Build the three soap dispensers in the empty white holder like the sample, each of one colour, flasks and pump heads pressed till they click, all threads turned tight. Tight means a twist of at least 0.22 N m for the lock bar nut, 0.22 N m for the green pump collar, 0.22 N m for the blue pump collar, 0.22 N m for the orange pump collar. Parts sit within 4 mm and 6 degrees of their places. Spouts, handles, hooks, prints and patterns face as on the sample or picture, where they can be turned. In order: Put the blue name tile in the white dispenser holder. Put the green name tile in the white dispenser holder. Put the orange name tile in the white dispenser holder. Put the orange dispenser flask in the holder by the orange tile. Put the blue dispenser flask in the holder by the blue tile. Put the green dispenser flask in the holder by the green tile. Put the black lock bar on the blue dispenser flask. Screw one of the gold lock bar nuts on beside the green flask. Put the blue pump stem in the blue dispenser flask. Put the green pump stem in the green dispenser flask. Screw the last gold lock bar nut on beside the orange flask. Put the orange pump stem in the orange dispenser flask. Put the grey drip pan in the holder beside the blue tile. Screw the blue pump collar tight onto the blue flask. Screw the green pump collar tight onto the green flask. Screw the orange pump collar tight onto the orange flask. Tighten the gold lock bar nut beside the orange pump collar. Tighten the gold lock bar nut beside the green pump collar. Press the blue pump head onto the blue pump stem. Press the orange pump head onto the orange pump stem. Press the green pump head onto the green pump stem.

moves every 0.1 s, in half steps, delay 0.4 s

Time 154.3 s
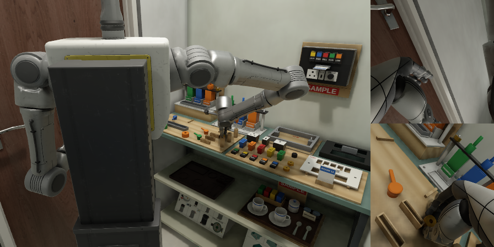C522 R550644559500600500532500595019t516534634i526569635m507569635r489543569e597553478 L367541471468410470594465506104t509510633i525388635m506387635r489387631e377629435

R498486499500502500500t501514496r500501497
R498466499t501514496r500501497
R498444499500506500500t501514496
R499424497500510500500t501513496r500501498
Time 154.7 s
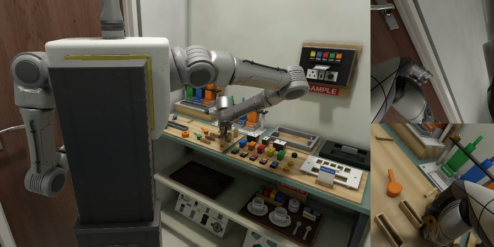C522 R550644559500600500532500595019t516533634i526568635m507569635r489543565e597553478 L367541471468410470594465506104t509510633i525388635m506387635r489387631e377629435

R503408499500512500500t501513496
R508400502500512500500t501513496r500501499e506432501
R511396504500514500500t501514496r500502499e505428498
R518396505498514499500t501514496e504430493
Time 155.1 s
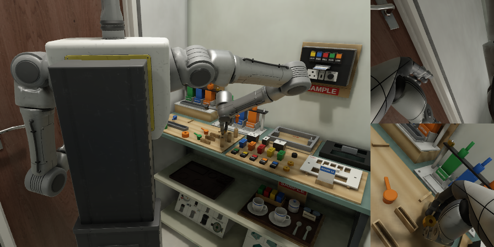C522 R550634559500600500537500593019t516533634i526569635m507569635r489545562e598547477 L367541471468410470594465506104t509510633i525388635m506387635r489387631e377629435

R526396510498514499500t501513496e504432489
R538400514500514500500t501513496
R552414517500514500500t501513496
R570434522501514498500t501513496
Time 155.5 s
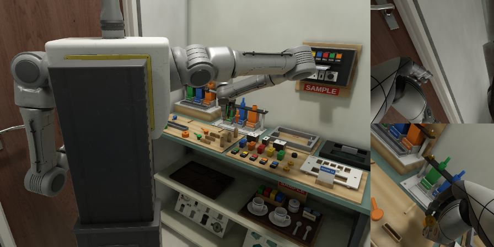C522 R553615560500600500545500589019t516533634i526569635m507569635r489546560e599535476 L367541471468410470594465506104t509510633i525388635m506387635r489387631e377629435

R582458529501514498500t501513496
R591484534500514500500t501513496
R594506533501514498500t501513496
R595520531501514498500t500513496m500494498
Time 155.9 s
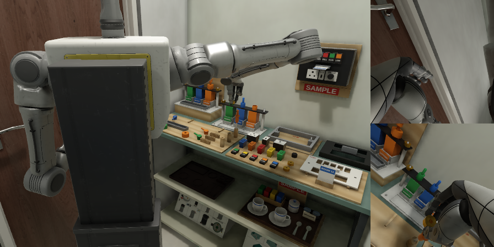C522 R562596564499600500554500584019t516533634i526568635m507569635r489547560e600521473 L367541471468410470594465506104t509510633i525388635m506387635r489387631e377628434

R593528531501514498500t500513496
R593530531501514498500t500513496
R588536530501514498500t500513496
R583540527501514498500t500513496e494538531
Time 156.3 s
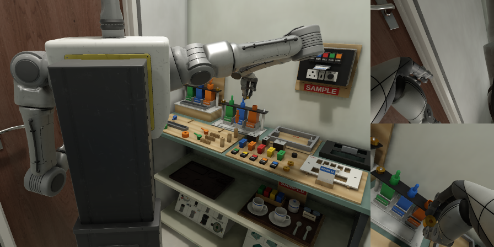C522 R582594571499600500562500578019t516533634i526569635m507569635r489547560e600518471 L367541471468410470594465506104t509510633i525388635m506387635r489387631e377628434

R564542521502512496500t500513497e494534527
R537538511502508496500t500513497
R514528503501506498500t500513496
Rt500514496
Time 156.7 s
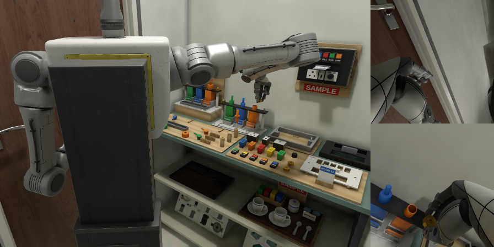C522 R602601579499600499570501571019t516533634i526569635m507569635r489547560e600524475 L367541471468410470594465506104t509510633i525388635m506387635r489387631e377628434

R497500496t500514496
Rt500513496
Rt500513496
Rt500513496
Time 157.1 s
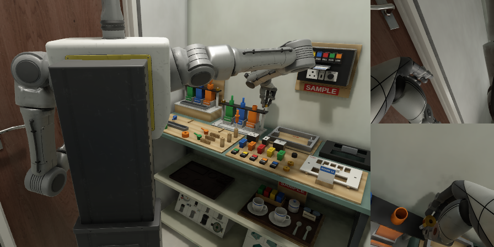C522 R610609582499600500575501567019t516533634i526568635m507569635r489547560e599529479 L367541471468410470594465506104t509510633i525388635m506387635r489387631e377629435

Rt500513496
R496496500t500513496
Rt500513496
Rt500513496
Rt500513496
Rt500513496
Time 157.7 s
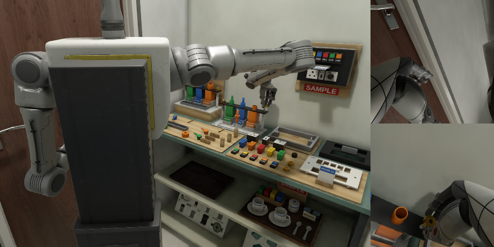C522 R610609581500600500574500567019t516533634i526568635m507569635r489547560e599530479 L367541471468410470594465506104t509510633i525388635m506387635r489387631e377629435

Rt500513496
R497498496502500501500t500513496
R496500495505500503500t500513496
R497504496t500513496
R497508496t500513496
R499508497t500513496
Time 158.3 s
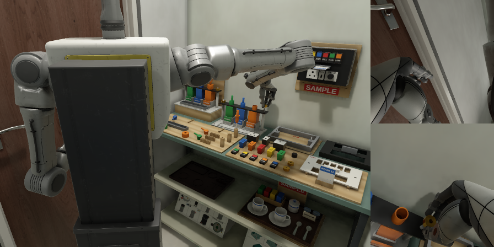C522 R610609582500600500574500567019t516533634i526568635m507569635r489547560e599530479 L367541471468410470594465506104t509510633i525388635m506387635r489387631e377629435

R499508497t500513496
Rt500513496
Rt500513496
Rt500513496
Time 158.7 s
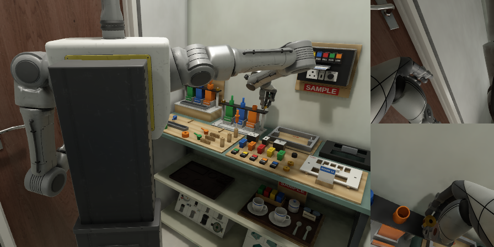C522 R610611581498600502574500567019t516533634i526568635m507569635r489547560e599531478 L367541471468410470594465506104t509510633i525388635m506387635r489387631e377629435

Rt500513496
R496498498t500513496
R496504498t500513496
R497510496t500513496
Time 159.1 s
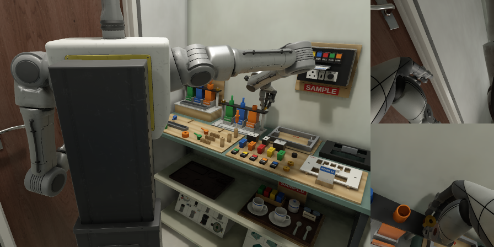C522 R610612581498600502574500567019t516533634i526568635m507569635r489547560e599531478 L367541471468410470594465506104t509510633i525388635m506387635r489387631e377629435

R499510497t500513496m499494498
R496510498t500510497i499494498m499495498
R493504496t500503499i500498499m500498499
R489498491498500499500t500499500i500501500m501500500
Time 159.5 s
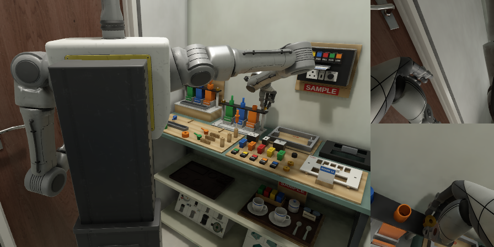C522 R609613581498600502575500567019t516534634i526569635m507569635r489547560e599532478 L367541471468410470594465506104t509510633i525388635m506387635r489387631e377629435

R485498490m501500500
R482498490498498499500t500498501i499499500m500499500
R481498489498498499500t500498500i499498499m500498499
R482500488498500499500t499496500i499498499m500498498
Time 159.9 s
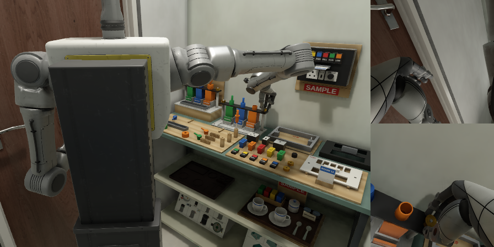C522 R609614581499600502575500567020t516534634i527570636m507570635r489547560e599533479 L367541471468410470594465506104t509510633i525388635m506387635r489387631e377629435

R493500480t499493500i499500499m500499498r500498503
R502500471t498491500i498501498m500500497r500497507
R505500466r500497507
R501498464i496494498m500500498r500498507
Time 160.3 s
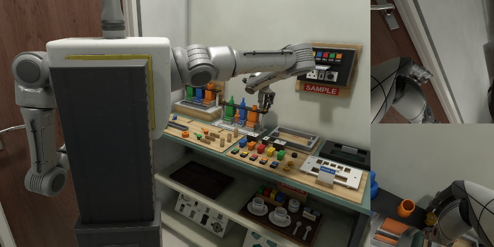C522 R608614580500600501574499567030t516532634i527578637m507578637r489547560e599532478 L368540471468410470594465506104t509510633i525388635m506387635r489387631e377629434

R495498463t500498500i496489498m500501500r500499505
R483498468i497484498m500500501
R474498481i499483498
R470498497
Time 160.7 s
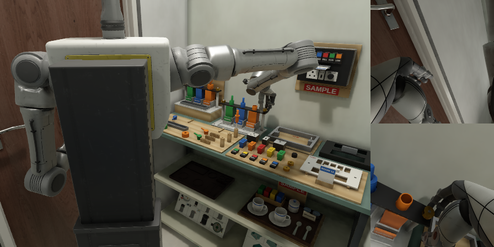C522 R608614576500600501574499567045t514523634i527590636m507579634r489544567e600530475 L367541471468410470594465506104t509510633i525388635m506387635r489387631e377629434

R474498513i501500501
R479498522i502505502
R481498526i502506502
R482500529i502508502m501502501
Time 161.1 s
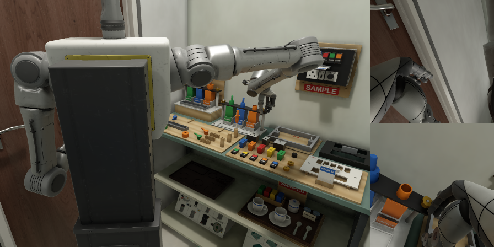C522 R605614570500600501574499567039t514522634i524575633m507580635r489543571e601527472 L367541470468410470594465506104t509510633i525388635m506387635r489387631e377629434

R488502534i502509501
R496504537i501506501m502510503e493516530
R507506533i500501500m502515505
R518506526i499498500m502517505
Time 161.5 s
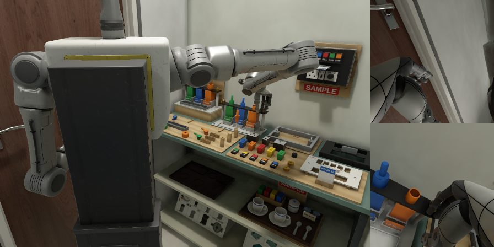C522 R601614575500600501575499566036t514522634i525577635m506572633r489543571e599531476 L367540470468410469594465506104t509510633i525388635m506387635r489387631e377629435

R524506511m501519505
R526502494500500500500m500513503
R519496478i500499500m499498500
R512492470m499493499
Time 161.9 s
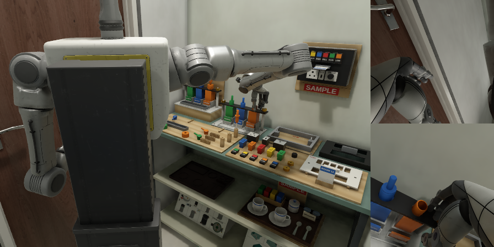C522 R600613582500600501574499567038t514522634i526582636m507571632r489543571e598533481 L367541471468410470593465506104t509510633i525388635m506387635r489387631e377629435

R512494470m499492498
R514498471m499493498
R511500467m499492498
R504498463i498492499m500494498
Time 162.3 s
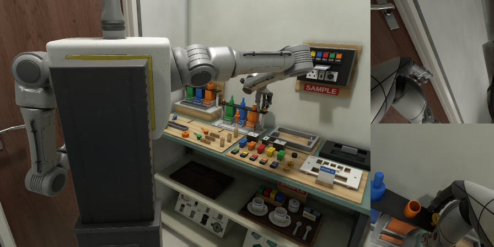C522 R606615581500600500574500567045t514522634i526580636m508586637r489543571e598534480 L368540471468410470594465506104t509510633i525388635m506387635r489387631e377629435

R493498462i497488499m500499500
R481498469i497484498m500501500
R473498483i499483498m500502501
R469498499
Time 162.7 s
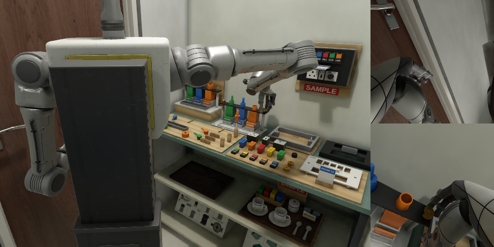C522 R609614575501600501574499567046t514522634i527590636m506578635r489543571e600529474 L367541471468410470594465506104t509510633i525388635m506387635r489387631e377629435

R474500513i501501500
R480500523i501505501
R484498525i501506501
R479498530i501509501
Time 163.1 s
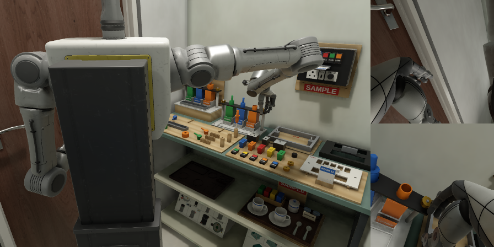C522 R605614570501600501574499567038t514522634i525574634m507579635r489543571e601527472 L367541470468410470594465506104t509510633i525388635m506387635r489387631e377629435

R485502535i501509501m502505501
R496504537m502509502
R507506533i500500501m502514504
R518506526i500498500m502516505
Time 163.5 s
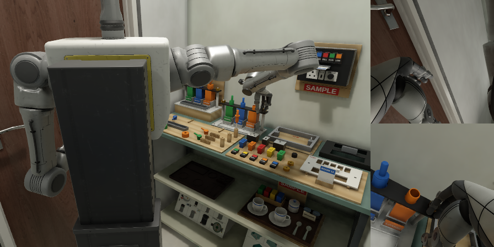C522 R601614575501600501575499566036t514522634i525577635m505573633r489543571e599531476 L367540470468410469594465506104t509510633i525388635m506387635r489387631e377629435

R525506509m502518506
R526502494m501512503
R518494480m499500500
R512492470m498495499e507480483
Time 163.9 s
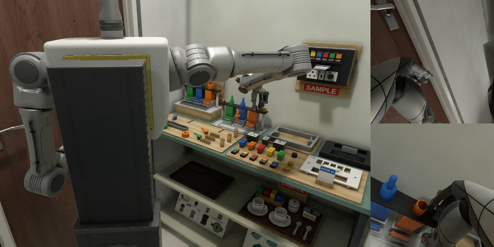C522 R600614582501600500574499567038t514522634i526581636m507571632r489543571e598534480 L367541471468410470593465506104t509510633i525388635m506387635r489387631e377629435

R512494470m499493498e505480482
R514498471m499493498e505484482
R513500468i498496500m500492498
R504498463i497492500m500494499
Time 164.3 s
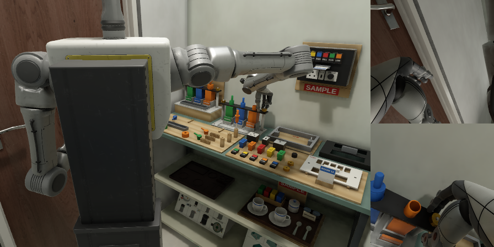C522 R606615581500600500574500567045t514522634i526580635m508587637r489543571e598534480 L368540471468410470594465506104t509510633i525388635m506387635r489387631e377629435

R493498462i497488499m500499500
R481500469i498485498
R472498485i499484498
R471498498i500494499m500501500
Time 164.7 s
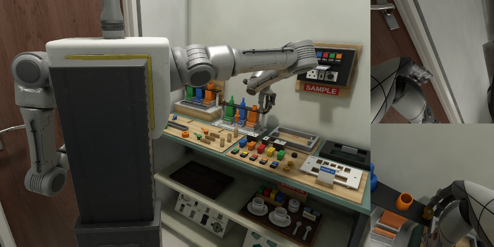C522 R608614576500600501574499567046t514522634i527589636m507579635r489543571e600530476 L367541471468410470594465506104t509510633i525388635m506387635r489387631e377629435

R475498512i501502500
R479500522i501505501
R481498526i501506501
R482498529i501508502
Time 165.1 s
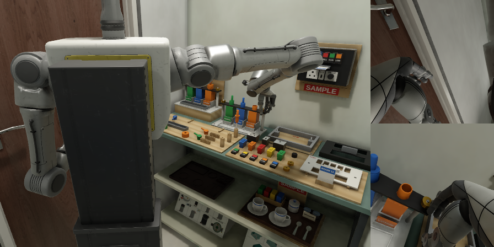C522 R605614571501600501574499567038t514522634i525574634m507579635r489543571e600527472 L367541470468410470594465506104t509510633i525388635m506387635r489387631e377629435

R488502534i501508501m502505502
R496504537m502509503
R507506533i500501500m502513505
R516506525i500498500m501516505
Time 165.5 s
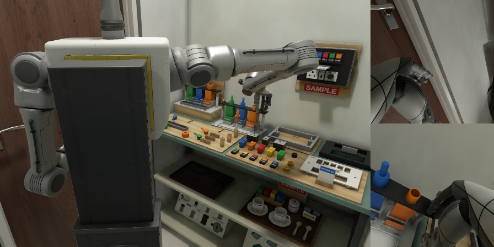C522 R601614575501600501575499566037t514522634i525577635m506573633r489543571e599531476 L367540470468410469594465506104t509510633i525388635m506387635r489387631e377629435

R525506509m501517505
R528502495m500511502
R532496488m499500500
R535494487m499495499
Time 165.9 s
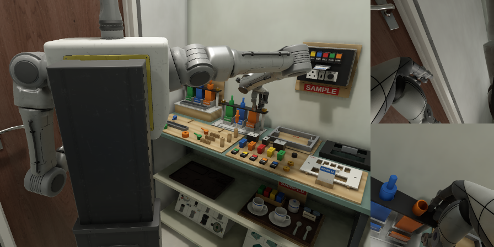C522 R600614582501600501574499567038t514522634i526582636m507572633r489543571e598534481 L367541471468410470593465506104t509510633i525388635m506387635r489387631e377629435

R522494494m499493499
R508496498m500495499
hold
hold
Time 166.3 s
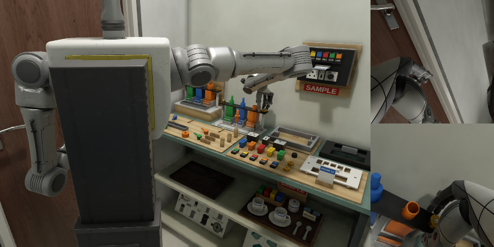C522 R608615582500600500574500567045t514522634i526580636m507586637r489543571e598535480 L367540471468410470594465506104t509510633i525388635m506387635r489387631e377629435

R483496489500500500500
R473496478
R487498474
R504498472
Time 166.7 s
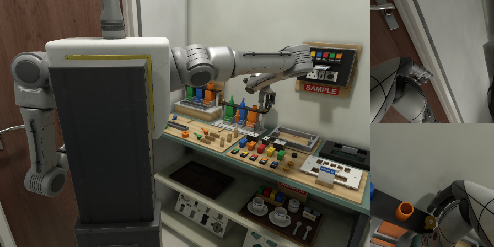C522 R610615582500600500574500567042t514522634i526580636m507580636r489543571e598534480 L367541471468410470594465506104t509510633i525388635m506387635r489387631e377629435

R508498468i499495499m500495498
R503498465i498491499
R492498464i497487499m500499500
R482498470i497484499m500501501
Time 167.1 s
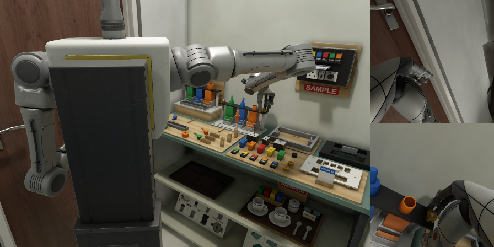C522 R607615578500600500574499567046t514522634i527585636m507583636r489543571e599533477 L367541471468410470594465506104t509510633i525388635m506387635r489387631e377629435

R473498483i499482498
R469496499i500488498
R474498513i501498500e496506516
R479500522i501505501 Le504500502
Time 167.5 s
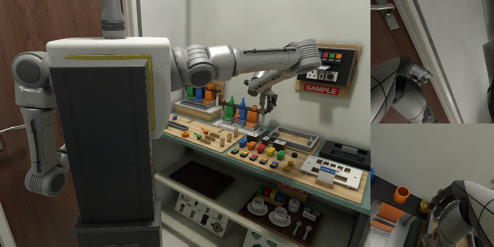C522 R608615572500600500575499567045t514522634i525587636m507579635r489543571e600529473 L368540471468410470594465506104t509510633i525388635m506387635r489387631e377629435

R481498526i501507501
R479496530i501509501
R485500535i501508501
R497506535m502508502
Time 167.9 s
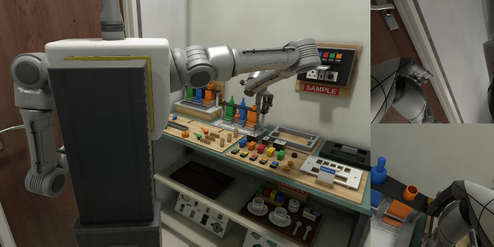C522 R603615573500600500574500567037t514522634i525572634m507579635r489543571e600529473 L367541471468410470593465506104t509510633i525388635m506387635r489387631e377629435

R507506533i499500500m502512503
R518506526i500499500m502515504
R525506509m501517505
R526502494i500499500m500512503
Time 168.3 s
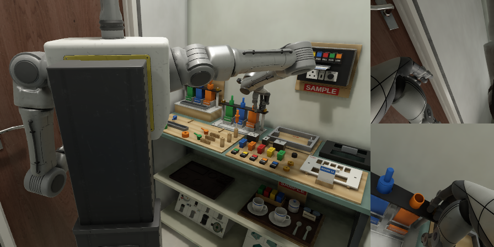C522 R600614578501600500575499566037t514522634i526581635m506570632r489543571e599532478 L367541470468410470593465506104t509510633i525388635m506387635r489387631e377629435

R518494480m499500500
R512494470m499496499
R513496468m499493499
R514498471m499493499
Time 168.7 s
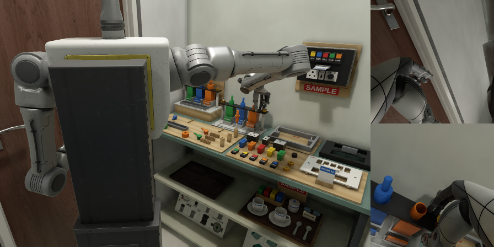C522 R603615583500600500574500567044t514522634i526580635m508585636r489543571e598534482 L367541471468410470594465506104t509510633i525388635m506387635r489387631e377629435

R511498467m499492498
R504498463i498492499m500494498
R492498464i497488499m500499500
R481498469i498485499
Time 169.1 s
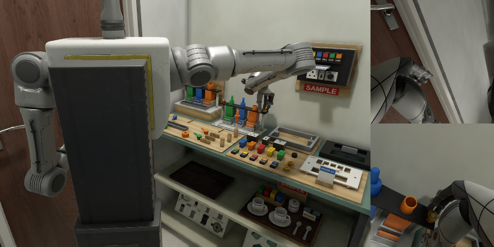C522 R607615578500600500574500567046t514522634i527585636m507585636r489543571e599532478 L367541471468410470594465506104t509510633i525388635m506387635r489387631e377629434

R473498483i499484498
R470498500m500501500
R476500514i501501500
R479498522i501505501
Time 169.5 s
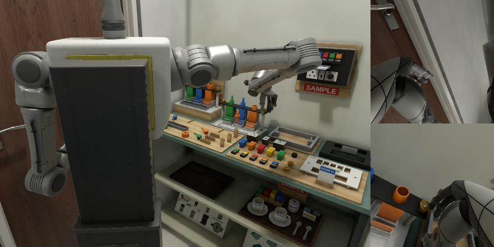C522 R608615572500600500575499567044t514522634i525586636m507578635r489543571e600528473 L368540471468410470594465506104t509510633i525388635m506387635r489387631e377629434

R481498526i501507501
R482498529i501508501
R486502533i501508501m502505501
R497504535m502509503
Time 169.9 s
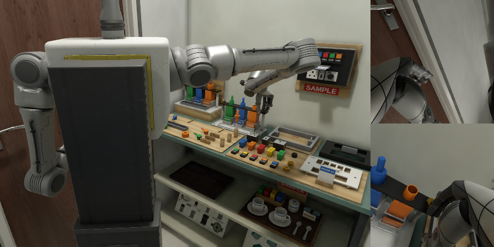C522 R603615573500600500574500567038t514522634i525573634m506579635r489543571e600529473 L367541471468410470594465506104t509510633i525388635m506387635r489387631e377629435

R508506532i500500501m502512504
R516506525i500498500m502515505
R524504511m501518506
R530502496m500514503
